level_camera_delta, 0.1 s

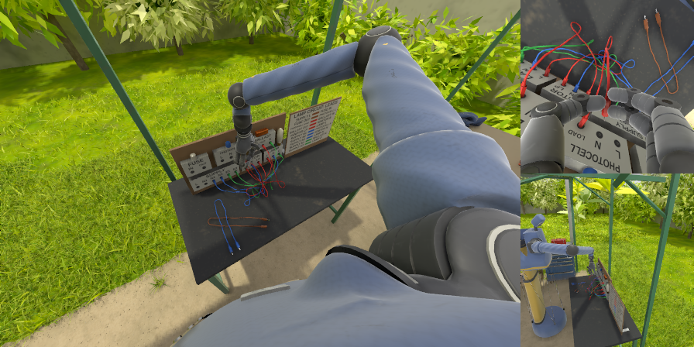R -70 649 642, 1 100 6, -54 6 -84, 2, tips 0 -14 159, 15 10 160, -15 12 161. Base. Head -23 49. Camera 913, 0 76 65, 100 0 0

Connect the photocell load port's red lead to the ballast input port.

R549501534502528499498t500513492i500491495m500488493 B500500500
